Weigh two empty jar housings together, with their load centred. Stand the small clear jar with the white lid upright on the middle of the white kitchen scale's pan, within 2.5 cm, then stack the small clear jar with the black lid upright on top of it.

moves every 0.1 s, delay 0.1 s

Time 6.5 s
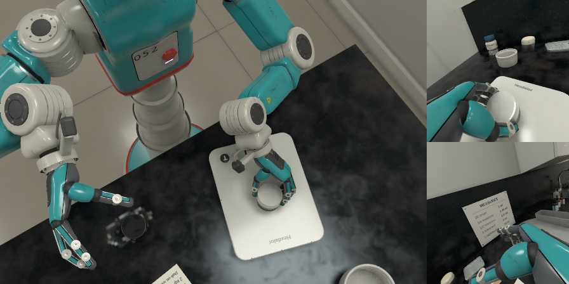C570 R473624270585529456454497411064t510492581i514569582m503570583r492570580l481569568e409646300 L528697296485580442403500524039t509494582i514445583m502445583r492449580l482449572e537686367

L500507502
hold
L500501502
hold
hold
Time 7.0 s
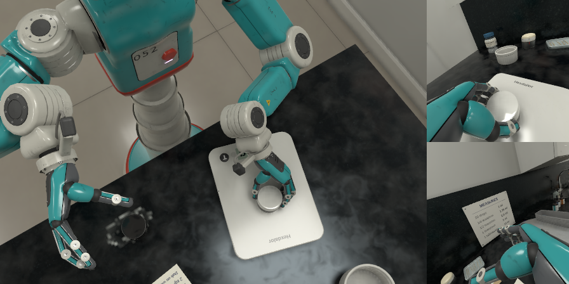C570 R473624270585529455454497411064t510492581i514569582m503570583r492570580l481569568e409646300 L528699297485580442403500524039t511494582i514445583m502445583r492449580l482449572e537687368

L500500501
Lt499487498i499506499m501504499
L500500501500501500500t500495500i500502500m500502500r500501500
L500501501500502500500t500501500i500499500m500499500r500499500l500499500
Lt500503500i500497500m500497500r500497500l500496500
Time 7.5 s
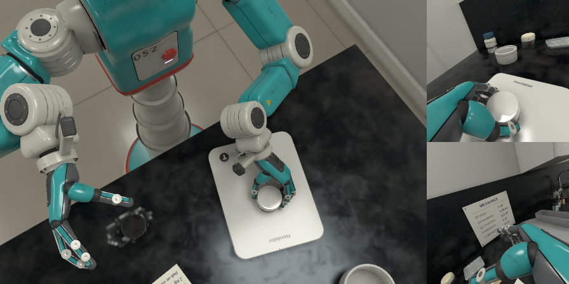C570 R473624270585529456454497411064t510492581i514569582m503570583r492570580l481569568e409646300 L528699296485580442403500525040t511495582i514445583m503445583r492449580l482449572e536687368

L500499502t500505500i500495500m500495500r500494500l500494500
L501491506t499514498i500488500m500486500r500482500l500484496
L501483509t499511499m500488500r500484500
L495474512499503500500i500493499l500491496
L485469512499506500500t500501500
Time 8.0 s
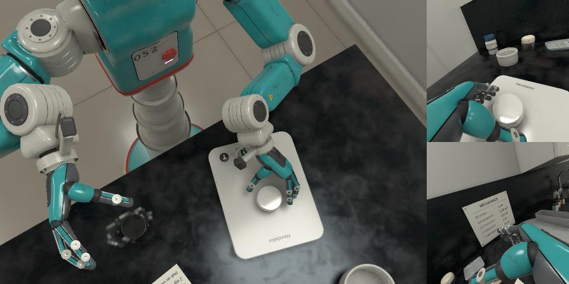C570 R473624270585529456454497411064t510492581i514569582m503570583r492570580l481569568e409646300 L528695298484580442403500526063t510508581i514432583m502431583r491431580l481433569e538686368

L469474507499509500500l500498499
L456482500499513501500e489496478
L449489495499516501500e485498477
L448493493498518501500e482499478
L448497492498519501500e480501480
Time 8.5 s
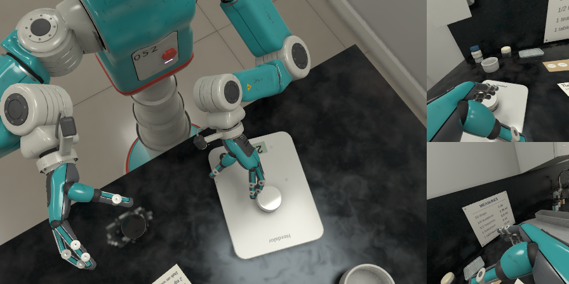C570 R473625270585529455454497411064t510492581i514569582m503570583r492570580l481569568e409646300 L505684298469579446413500549063t510508581i514431582m503430583r491430580l482431568e532684358

L450500492498518501500e479501482
L453502491498516501500e479500484
L457504491499514501500e480500486
L463506492499511501500e482500489
L470508493499508501500
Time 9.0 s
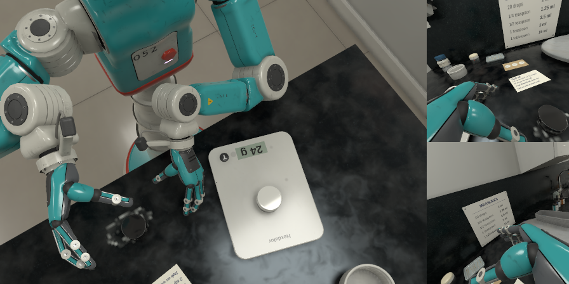C570 R473625270585529455454497411064t510492581i514569582m503570583r492570580l481569568e409646300 L481686293455577455430500571063t510508581i514431582m503430583r491430580l482431568e521685350

L479508495499505501500
L488507497500503501500
L494505499
L497503500
hold
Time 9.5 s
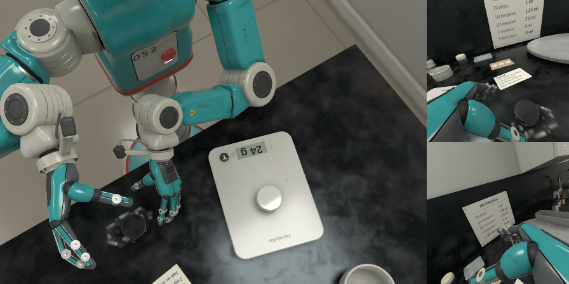C570 R473624270585529456454497411064t510492581i514569582m503570583r492570580l481569568e409646300 L474689291452576457433500574063t510508581i514431582m503430583r491430580l482431568e517686349

L500500501
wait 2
L495508497t500495501i499504501m500505500r500504500l500503502e499497497
L489518492i499502500m500502500e497495494
L487523489t500488502i499506501m500504500e495493492
L487524489t500495500i500505500m500505500r500505500l500504502e494492491
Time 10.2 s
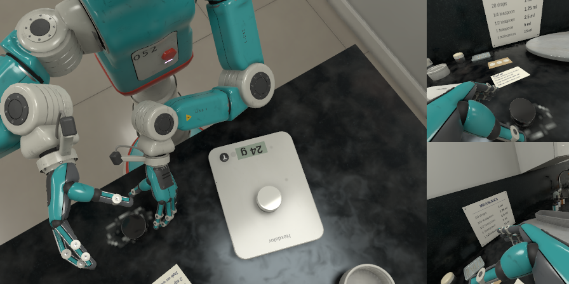C570 R473624270585529455454497411064t510492581i514569582m503570583r492570580l481569568e409646300 L472693289452576457433500574061t510504582i514434583m503433583r492433580l481433569e517685348

L489520491t500497500m500505500r500505500l500504502e495491491
L492514494t500499499i500503499m500505500r500505500l500504502e496492492
L496508497t500497500i500504500m500505500r500505500l500504502e497495495
L498504499i500505500m500505500r500505500l500505501
Lt500496500i500506500m500505500r500505500l500505501
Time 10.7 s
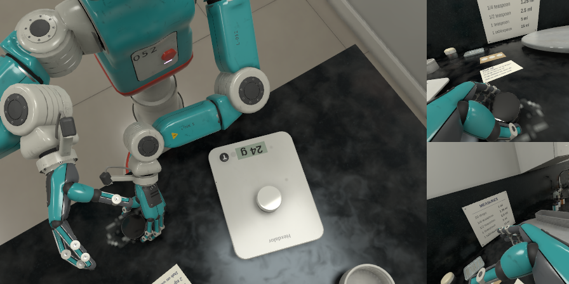C570 R473625270585529455454497411064t510492581i514569582m503570583r492570580l481569568e409646300 L467703284452576457433500574047t510497582i514440583m503440583r492440580l481439571e514681344

L500500502m500505500r500505500l500505500
Lt500502500i500499500m500505500r500505500l500505500
L501498502t500497500i500502500m500501500r500504500
L502489502t500489500i500505500e503492495
L503480502t501481498i500509499m500502499e507484491
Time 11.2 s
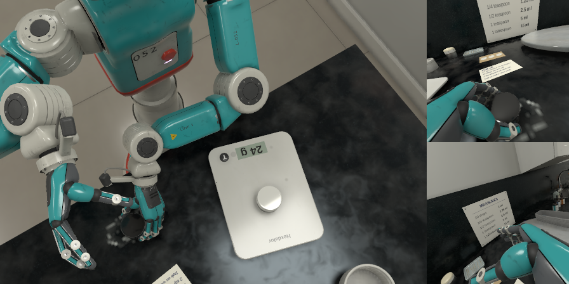C570 R473625270585529456454497411064t510492581i514569582m503570583r492570580l481569568e409646300 L467703284452576457433500574042t510497582i514444583m503445583r492448580l482448572e515680344

L506476503m500504499e511480491
L509478504i500510499m500506499r500503500l500501500e513480493
L507485503t500484498i500511499l500502500
hold
Lr501504499
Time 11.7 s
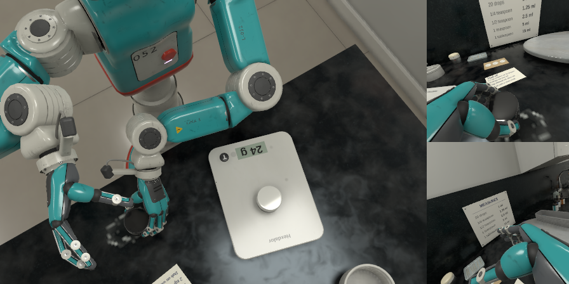C570 R473625270585529455454497411064t510492581i514569582m503570583r492570580l481569568e409646300 L470693285452576457433500574039t511494582i514445583m502444583r491448580l481449572e519673341

hold
hold
L509490504500498499500e508489498
L520480506500494499500e516482498
L532476509500490500500e520484502
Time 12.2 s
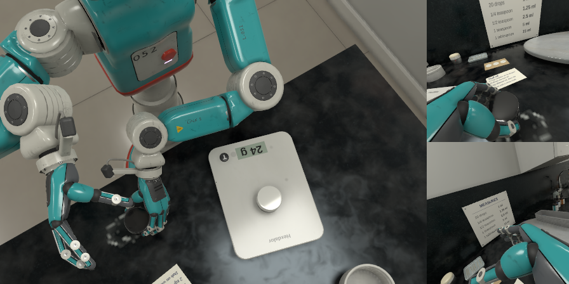C570 R473625270585529455454497411064t510492581i514569582m503570583r492570580l481569568e409646300 L471692285453577457432500574039t511494582i514445583m502445583r492449580l481450572e520671341

L540478510500487500500e524489508
L546484512501485499500e525493512
L549489513501483499500e525495515
L551494513501482499500e524497517
L551498512500482500500e523499519
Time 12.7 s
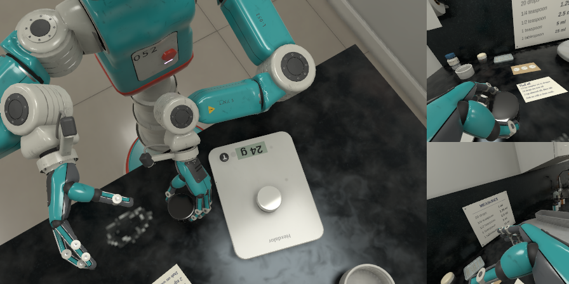C570 R473624270585529456454497411064t510492581i514569582m503570583r492570580l481569568e409646300 L492682289465578447417500556039t511494582i514445583m502445583r492449580l481450572e533666345

L550501512500483500500e522500521
L549502512501484499500e520499522
L545504511501487499500e517500522
L539507510501490500500
L531511508500494500500
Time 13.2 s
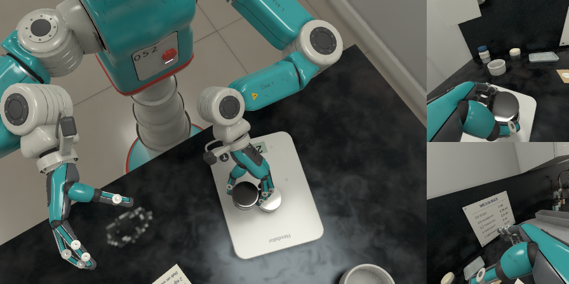C570 R473624270585529456454497411064t510492581i514569582m503570583r492570580l481569568e409646300 L518683295482578441404500529039t511494582i514445583m502445583r492449580l481450572e544665356

L523514506
L513515504
L505513502
L500509501
L499505501
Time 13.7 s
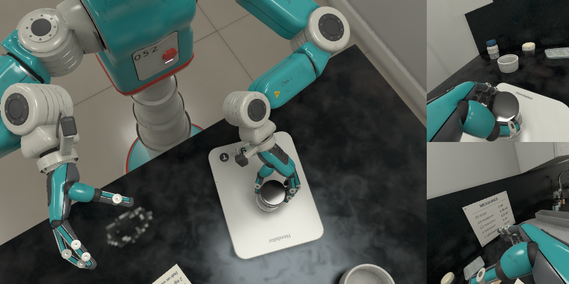C570 R473624270585529455454497411064t510492581i514569582m503570583r492570580l481569568e409646300 L528690297485578440403500524039t511494582i514445583m502445583r492449580l481450572e548668364

hold
L500500502
hold
hold
L500501501500501500500t499492500i499505500m501502500r500501500
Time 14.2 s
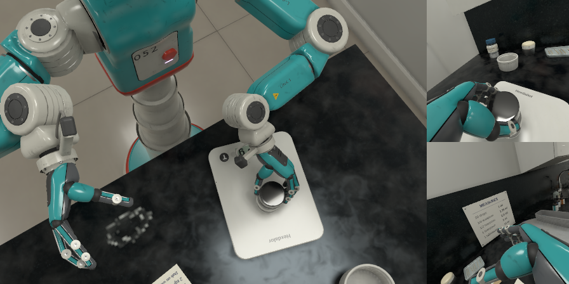C570 R473624270585529455454497411064t510492581i514569582m503570583r492570580l481569568e409646300 L528691297485578440403500524039t511494582i514445583m502445582r492449580l481450572e548669364

L500501501500502500500t499500500i499500500m499500500r499500500
Lt500502500i500498500m500498500r500498500l500498500
L500500502t500504500i500496500m500496500r500496500l500495500
L501494505t499509500i500489500m500489500r501485500l500486498
L502487509t499511499i500489500m500487500r500485500l500485496
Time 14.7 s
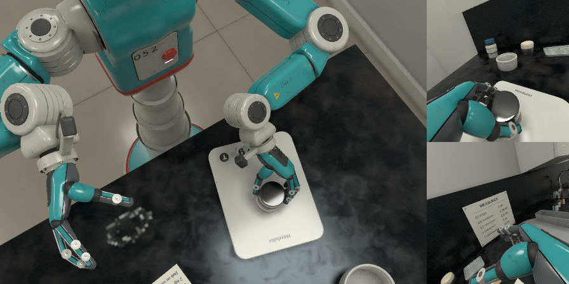C570 R473625270585529455454497411064t510492581i514569582m503570583r492570580l481569568e409646300 L528692297484579440403500526044t511497582i514443583m502443583r492447580l481447572e548669365

L503478514i500491499
L504471518r500494500l500495497
L505468521r500497500
L506468523
L506471522
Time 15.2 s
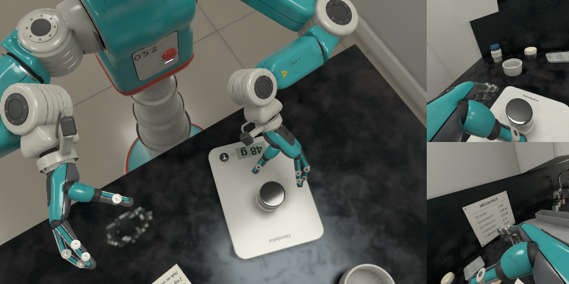C570 R473624270585529455454497411064t510492581i514569582m503570583r492570580l481569568e409646300 L530678305484578440403500526063t510508581i514430582m502430583r492430580l482433569e552662370

L505475520
L504481516
L503485513
L501492508
hold
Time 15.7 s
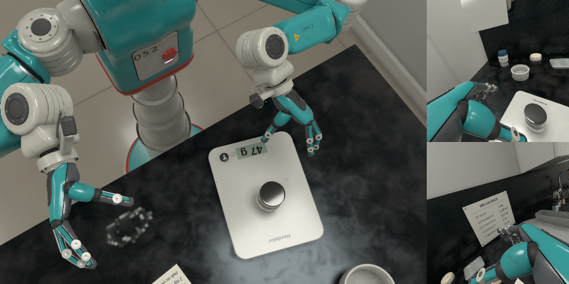C570 R473624270585529455454497411064t510492581i514569582m503570583r492570580l481569568e409646300 L533668313484578440403500526063t510508581i514430582m502430583r492430580l482433569e555658375

hold
L500499501
hold
hold
hold
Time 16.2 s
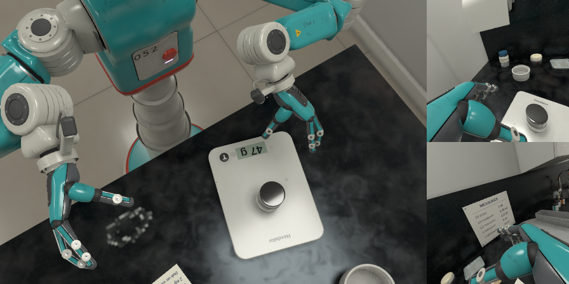C570 R473624270585529456454497411064t510492581i514569582m503570583r492570580l481569568e409646300 L533668313484578440403500526063t510508581i514430582m502430583r492430580l482433569e555657375

hold
hold
hold
hold
hold
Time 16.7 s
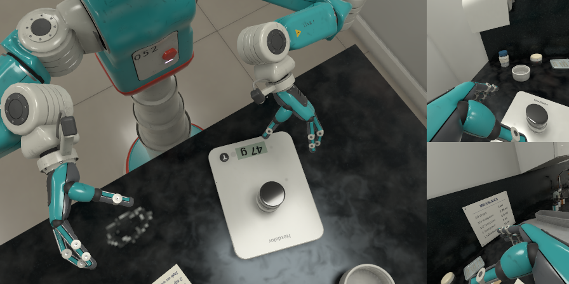C570 R473624270585529455454497411064t510492581i514569582m503570583r492570580l481569568e409646300 L533668313484578440403500526063t510508581i514430582m502430583r492430580l482433569e555658375

done
